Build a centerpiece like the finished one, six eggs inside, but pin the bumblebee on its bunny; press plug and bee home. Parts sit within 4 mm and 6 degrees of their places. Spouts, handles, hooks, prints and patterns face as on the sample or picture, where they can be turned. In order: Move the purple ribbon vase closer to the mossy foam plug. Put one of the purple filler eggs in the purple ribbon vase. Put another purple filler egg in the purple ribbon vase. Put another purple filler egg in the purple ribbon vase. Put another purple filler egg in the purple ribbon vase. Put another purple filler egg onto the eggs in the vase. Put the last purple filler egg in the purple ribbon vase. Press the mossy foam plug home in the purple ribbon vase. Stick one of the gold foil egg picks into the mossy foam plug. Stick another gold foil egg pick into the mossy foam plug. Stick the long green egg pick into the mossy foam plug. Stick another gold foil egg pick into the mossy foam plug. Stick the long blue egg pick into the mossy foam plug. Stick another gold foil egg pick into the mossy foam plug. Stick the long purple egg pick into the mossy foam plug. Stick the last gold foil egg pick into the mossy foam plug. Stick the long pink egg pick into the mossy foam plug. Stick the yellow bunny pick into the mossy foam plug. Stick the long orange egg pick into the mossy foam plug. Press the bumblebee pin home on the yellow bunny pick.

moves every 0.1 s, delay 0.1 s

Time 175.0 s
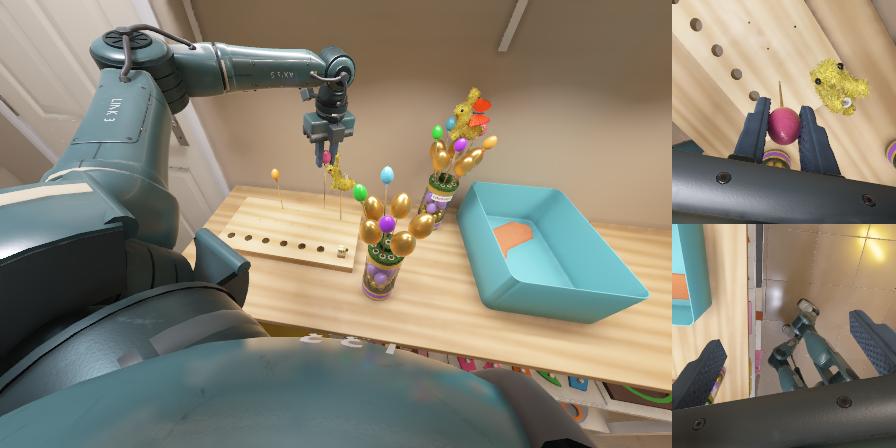C546 R634529249500600500515500401110e614497181 L495577380487599509586507550025e436517340 E537546

L547484477499494503500
L549485479499494503500
L549487480499494503500
L550488480499494503500
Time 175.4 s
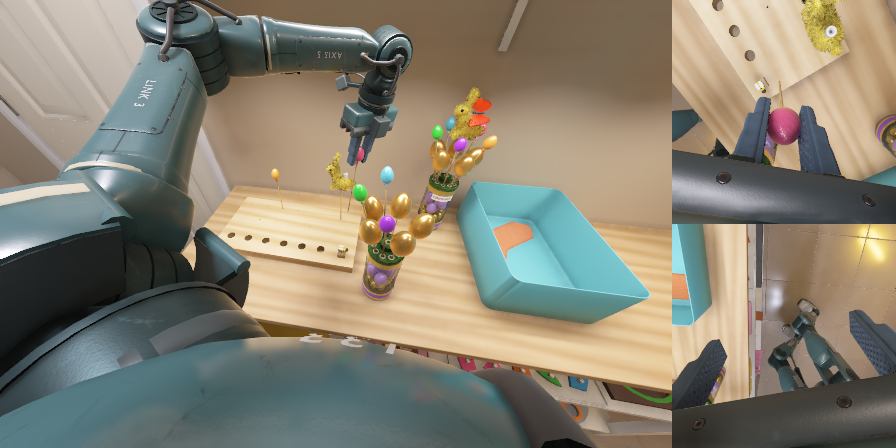C546 R634529249500600500515500401110e614497180 L515569370481598507581512558025e455511341 E537546

L550489480499494503500
L550489478500494503500
L548490476500493503500e551496482
L542490471500493503500
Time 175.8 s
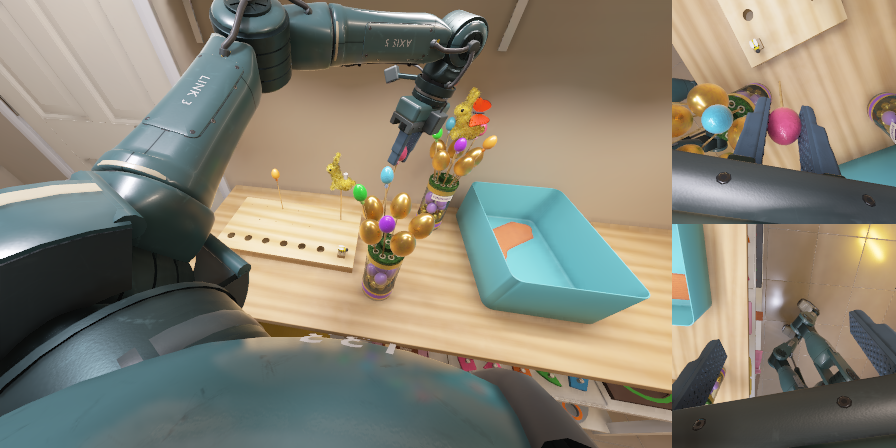C546 R634529249500600500515500401110e614497180 L537564361476597503574516565025e478510338 E537546

L535490468500493503500
L522492468500494503500
L510494470500495503500
L500496478500496502500
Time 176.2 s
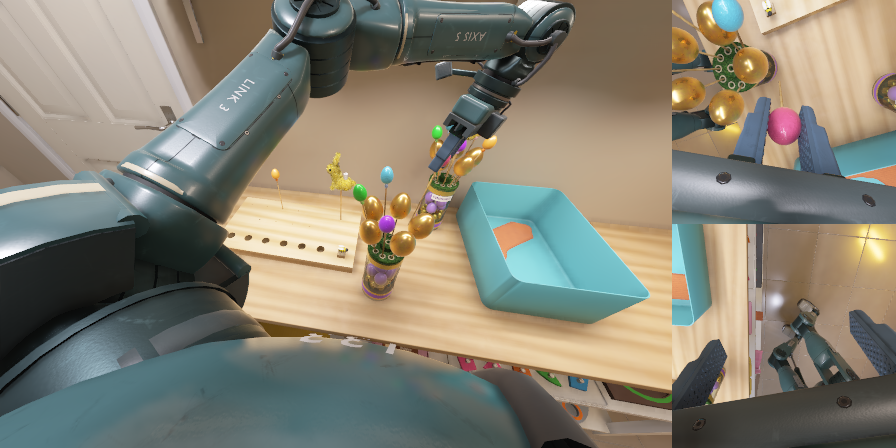C546 R634530249500600500515500401110e613497181 L551560348470596500566520572025e495509330 E537546

L494498487500497502500
L494499494
L498500498
hold
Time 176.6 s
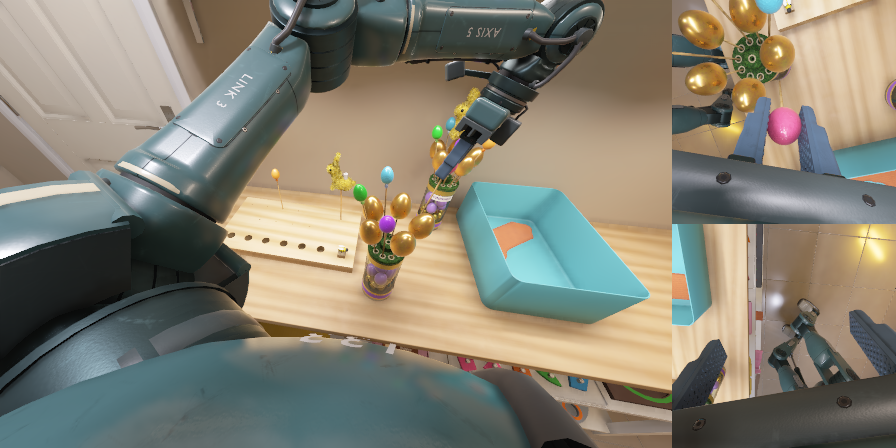C546 R634529249500600500515500401110e614497180 L550559341468595499562522575025e494507330 E537546

hold
L495502498
L490503496
L486504494
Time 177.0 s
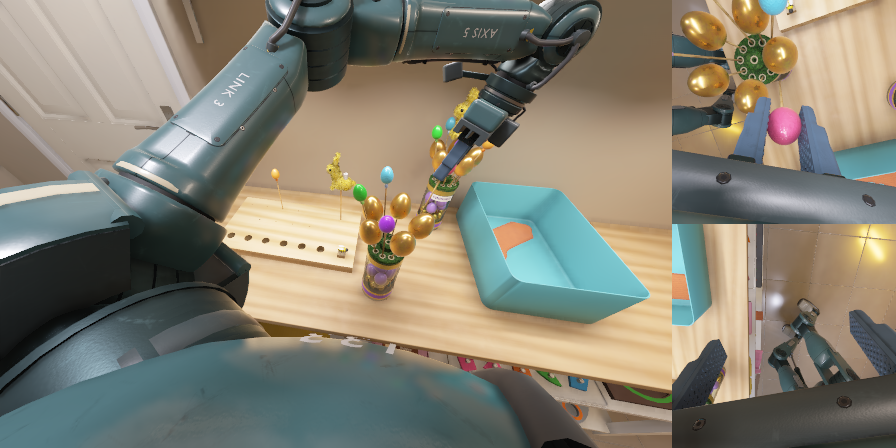C546 R634530249500600500515500401110e614497180 L549560340467595499562522575025e493507330 E537546

L486506494501500500500
L490508496
L495510498
L497513498
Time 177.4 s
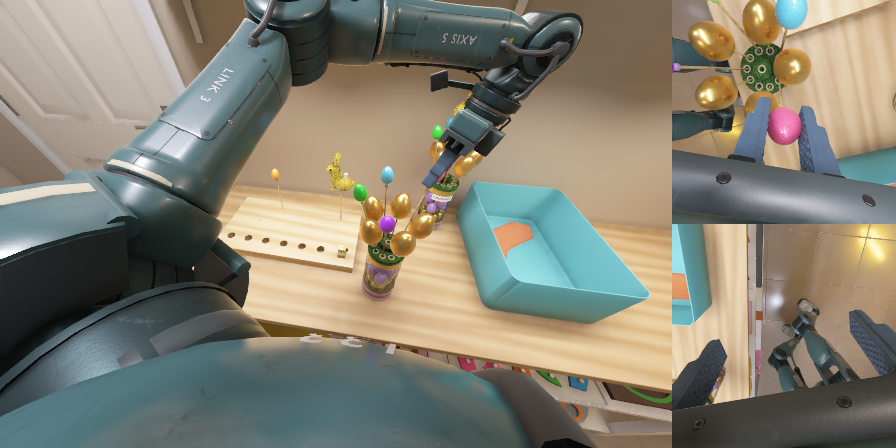C546 R634529249500600500515500401110e614497180 L544562338468595500563521575025e488506333 E537546

L497515499
L497515499
L497513499
L498508499
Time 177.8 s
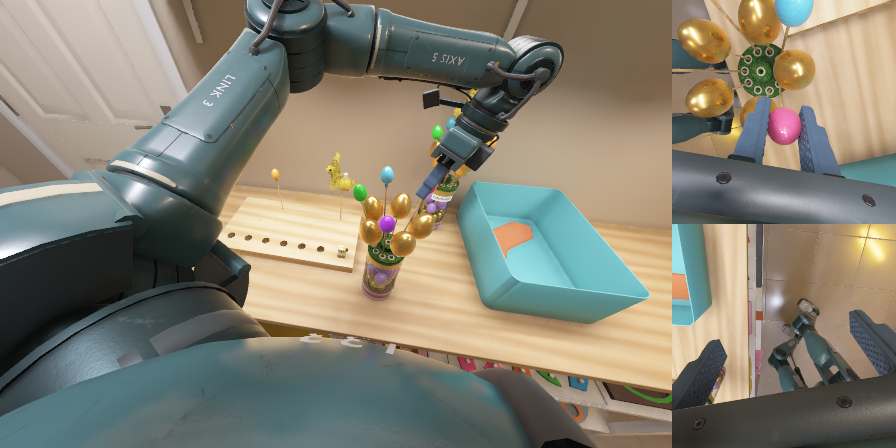C546 R634529249500600500515500401110e614497180 L543569337468595500562521575025e486508334 E537546

hold
hold
hold
L500502500500500500510
hold
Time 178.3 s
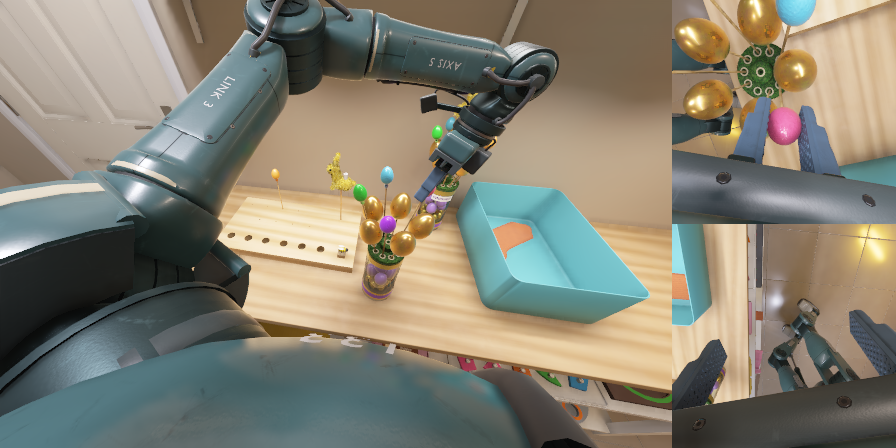C546 R634530249500600500515500401110e614497181 L543569337468595500562521575025e486509335 E537546

hold
hold
L501496500
L503491500e502493496
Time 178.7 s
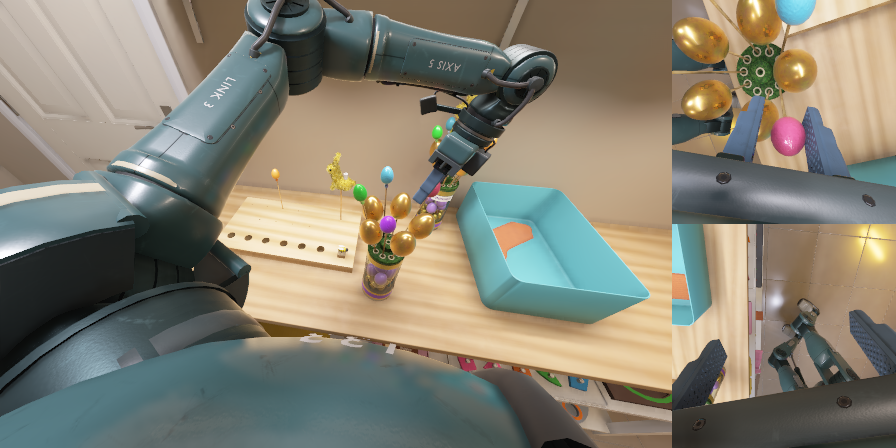C546 R634529249500600500515500401110e614497180 L543570337468595500562521575035e486509335 E537546

L506484499
L508476499
L508473502500499500523
L505476507501497499500
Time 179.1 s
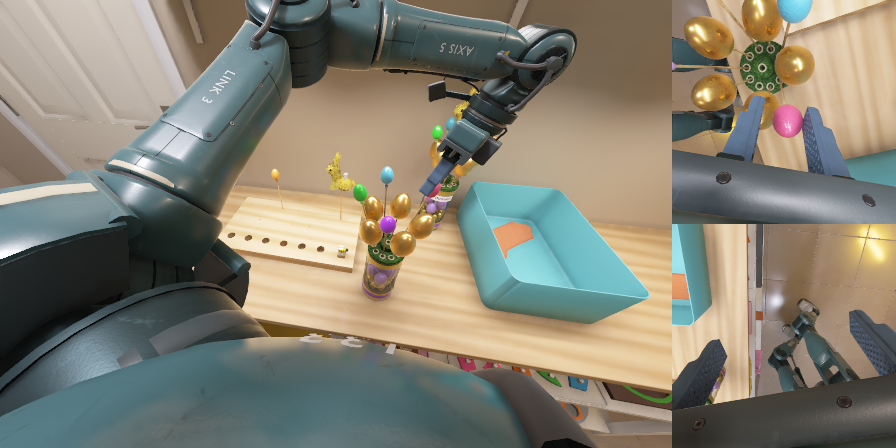C546 R634530249500600500515500401110e614497180 L545563337468595500562521575035e488506333 E537546

L499481516502495499500e500490495
L494484526503494499500e498488495
L490490533504493499500e495493499
L487499537504492499500e492501504
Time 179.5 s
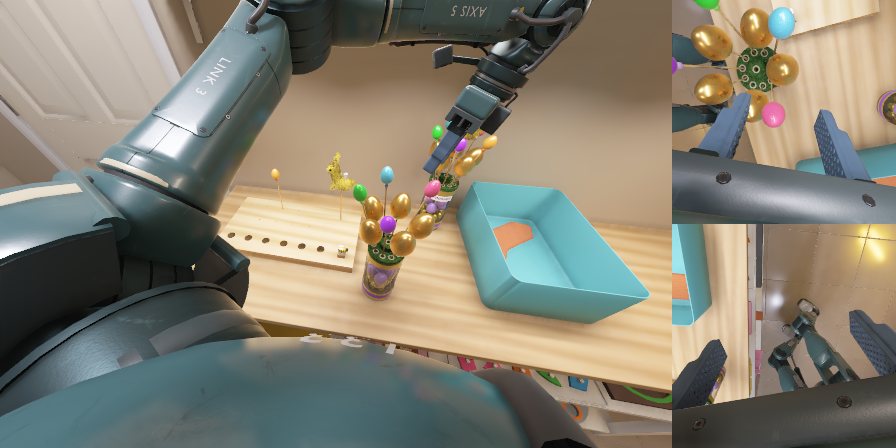C546 R634530249500600500515500401110e614497180 L545554344469595501558518580058e488502330 E537546

L482512539504491499500e488507509
L479524539504490498500e484511513
L476532537504490498500
L476536534504491499500
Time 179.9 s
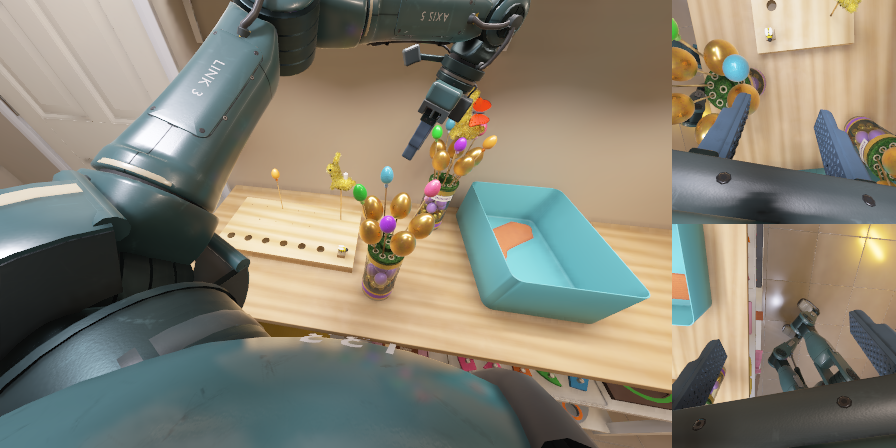C546 R634529249500600500515500401110e614497180 L538559360471596502546513588058e483504334 E537546

L475538531504491499500
L475538530504491498500
L473537531504490498500
L472535533504490498500
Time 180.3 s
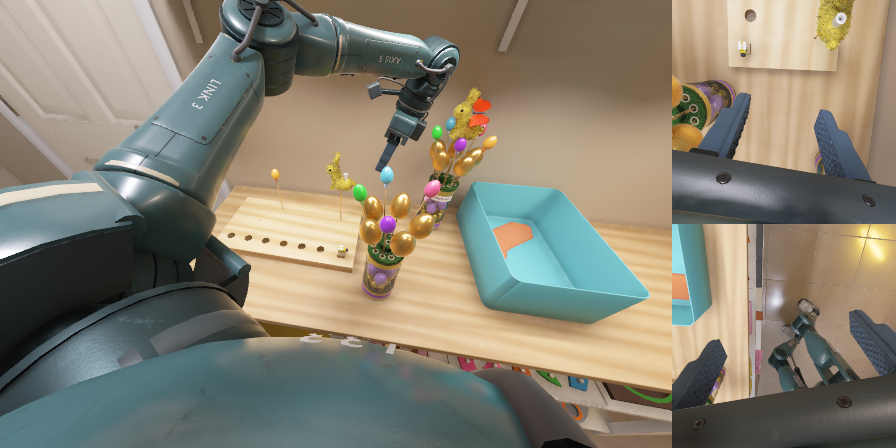C546 R634530249500600500515500401110e614497180 L527575374472596503534507594058e476512339 E537546

L473531532504491498500
L475526529503493499500
L480520523502496499500
L487514515501498499500
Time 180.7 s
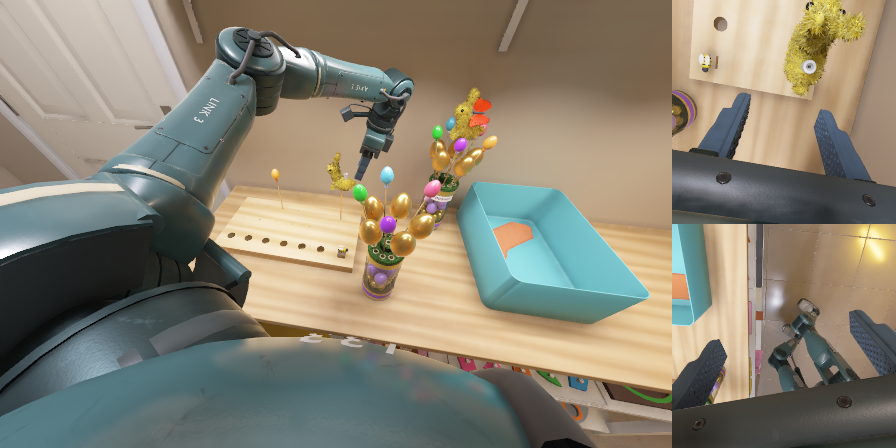C546 R634530249500600500515500401110e614497180 L515589387474596504521501598058e470519343 E537546

L494508507501499500500
L498503503
hold
hold
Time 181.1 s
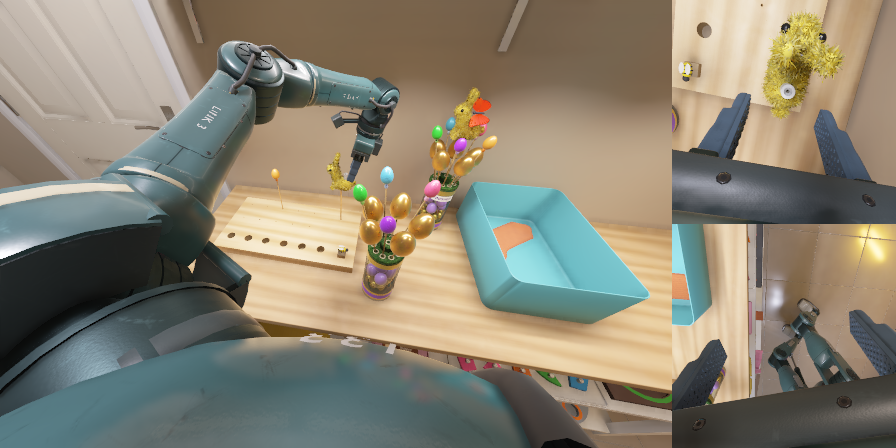C546 R634530249500600500515500401110e614497180 L512593391474597505519500598058e469522344 E537546

hold
L499503499
L498507500
L495514501
L494519501
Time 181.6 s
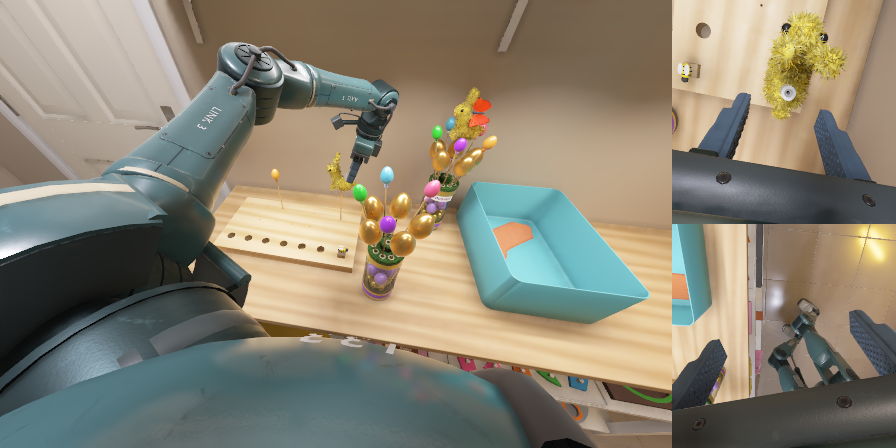C546 R634530249500600500515500401110e614497180 L511594391474597505519500598058e468523344 E537546

L493521500
L494520501
L496515501
L498510501
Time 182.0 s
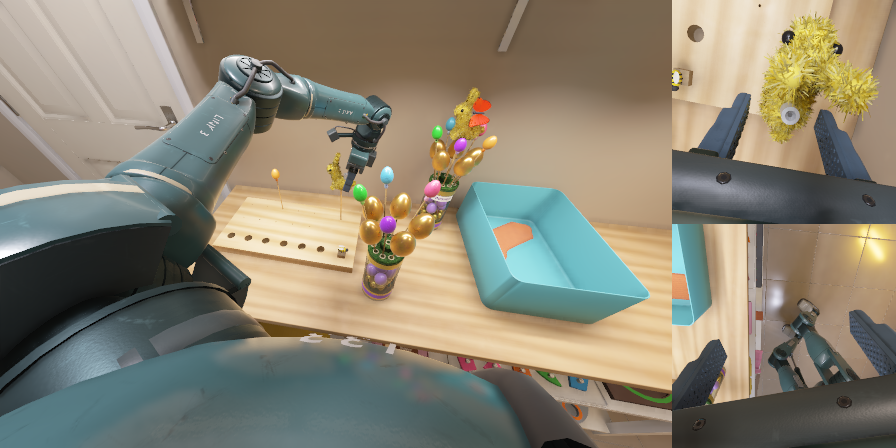C546 R634530249500600500515500401110e614497180 L509603392474597505519500598058e467527344 E537546

L499505500
hold
hold
L500499500500500500497
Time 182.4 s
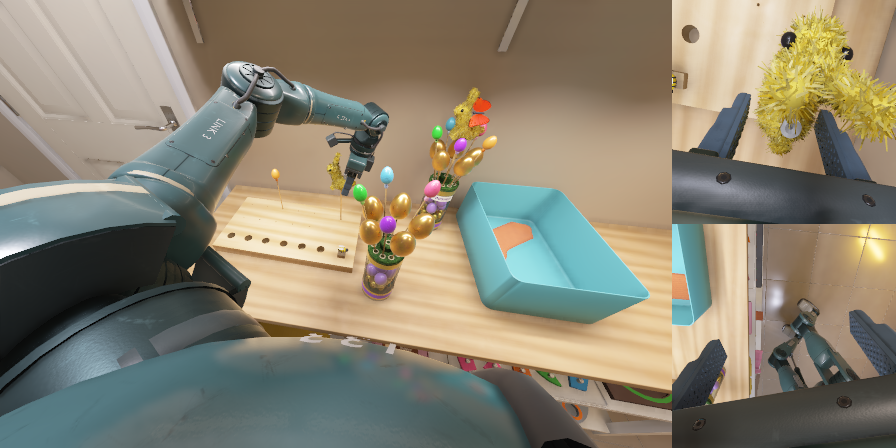C546 R634530249500600500515500401110e614497180 L508606392474597505519500598058e467528345 E537546

hold
L500500500500500500497
hold
L500500500500500500497
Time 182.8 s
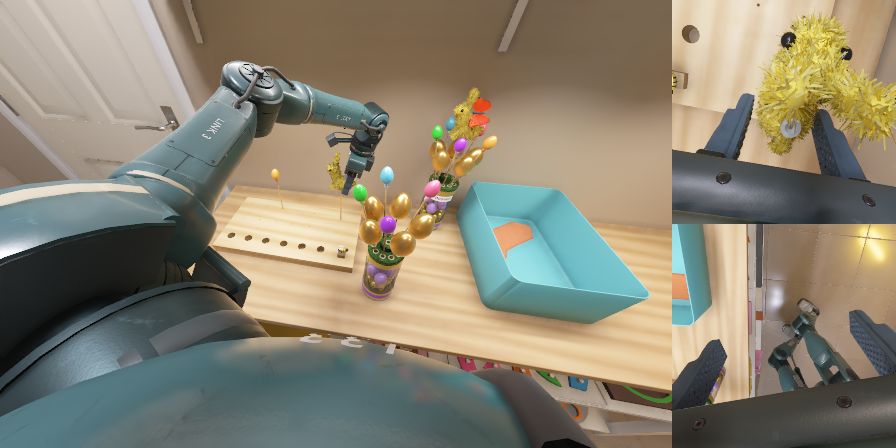C546 R634530249500600500515500401110e614497180 L508605392474597505519500598052e467528345 E537546

hold
L500500500500500500497
hold
L500500500500500500497
